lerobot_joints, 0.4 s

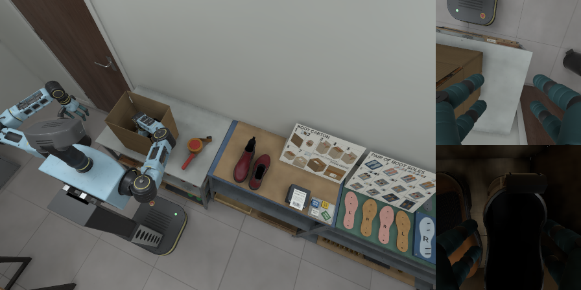R joints 77 -8 -112 61 92 -67 -110, 425 90 159, -7 1 -100, -100 0 7, 72, tips 19 -43 131, 19 45 130, -19 44 131, -19 -43 131. L joints 86 103 -78 128 95 -95 -55, 324 409 391, 0 0 -100, -17 98 0, 56, tips 19 36 131, 19 -36 131, -19 -36 131, -19 36 131. Torso joints 937. Base. Camera -47 -614 1482, 41 18 -89, 39 -92 0
{"right_j1.pos": 76.7, "right_j2.pos": -8.5, "right_j3.pos": -112.0, "right_j4.pos": 60.8, "right_j5.pos": 92.2, "right_j6.pos": -67.1, "right_j7.pos": -109.7, "right_grip.pos": 65, "right_thumb_x.pos": 18.8, "right_thumb_y.pos": -43.4, "right_thumb_z.pos": 130.6, "right_index_x.pos": 18.6, "right_index_y.pos": 45.2, "right_index_z.pos": 130.5, "right_middle_x.pos": -18.6, "right_middle_y.pos": 44.2, "right_middle_z.pos": 130.7, "right_ring_x.pos": -18.6, "right_ring_y.pos": -43.1, "right_ring_z.pos": 130.9, "left_j1.pos": 85.6, "left_j2.pos": 103.4, "left_j3.pos": -78.4, "left_j4.pos": 128.1, "left_j5.pos": 95.3, "left_j6.pos": -94.9, "left_j7.pos": -54.9, "left_grip.pos": 50, "left_thumb_x.pos": 18.5, "left_thumb_y.pos": 36.2, "left_thumb_z.pos": 130.8, "left_index_x.pos": 18.6, "left_index_y.pos": -36.1, "left_index_z.pos": 131.4, "left_middle_x.pos": -18.6, "left_middle_y.pos": -35.7, "left_middle_z.pos": 131.3, "left_ring_x.pos": -18.6, "left_ring_y.pos": 35.8, "left_ring_z.pos": 131.0, "t1.pos": 936.8, "forward.pos": 0.0, "left.pos": 0.0, "turn_left.pos": 0.0}

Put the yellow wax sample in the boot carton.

{"right_j1.pos": 77.8, "right_j2.pos": -7.8, "right_j3.pos": -111.6, "right_j4.pos": 62.5, "right_j5.pos": 92.4, "right_j6.pos": -67.7, "right_j7.pos": -109.0, "right_grip.pos": 62, "right_thumb_x.pos": 18.2, "right_thumb_y.pos": -43.1, "right_thumb_z.pos": 130.6, "right_index_x.pos": 18.6, "right_index_y.pos": 42.7, "right_index_z.pos": 130.5, "right_middle_x.pos": -18.6, "right_middle_y.pos": 43.4, "right_middle_z.pos": 130.8, "right_ring_x.pos": -18.6, "right_ring_y.pos": -43.6, "right_ring_z.pos": 131.0, "left_j1.pos": 85.6, "left_j2.pos": 103.4, "left_j3.pos": -78.4, "left_j4.pos": 128.2, "left_j5.pos": 95.3, "left_j6.pos": -94.9, "left_j7.pos": -54.8, "left_grip.pos": 51, "left_thumb_x.pos": 19.0, "left_thumb_y.pos": 36.2, "left_thumb_z.pos": 131.0, "left_index_x.pos": 18.6, "left_index_y.pos": -36.4, "left_index_z.pos": 131.4, "left_middle_x.pos": -18.6, "left_middle_y.pos": -36.2, "left_middle_z.pos": 130.9, "left_ring_x.pos": -18.6, "left_ring_y.pos": 35.7, "left_ring_z.pos": 131.1, "t1.pos": 936.8, "forward.pos": -0.1, "left.pos": 0.1, "turn_left.pos": 0.0}
